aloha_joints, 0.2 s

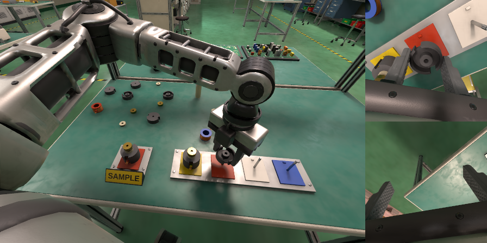R joints 41 108 -6 114 -60 115 -145, 250 -420 281, 0 1 -100, 20 98 1, 110. L joints 99 19 -100 110 96 -81 -116, 359 18 69, 0 0 -100, -43 -90 0, 48. Torso joints 324. Base. Head 24 45. Camera 115 33 400, 65 29 -70, 41 -91 0
[1.736, 0.337, -1.742, 1.912, 1.682, -1.412, -2.029, 0.43, 0.710, 1.876, -0.104, 1.987, -1.055, 2.013, -2.532, 1.00, 0.324, 0.000, 0.000, 0.000, 0.417, 0.779]

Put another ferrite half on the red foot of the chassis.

[1.726, 0.337, -1.748, 1.913, 1.670, -1.405, -2.027, 0.41, 0.709, 1.876, -0.103, 1.987, -1.055, 2.013, -2.532, 1.00, 0.324, 0.000, 0.000, 0.000, 0.415, 0.778]
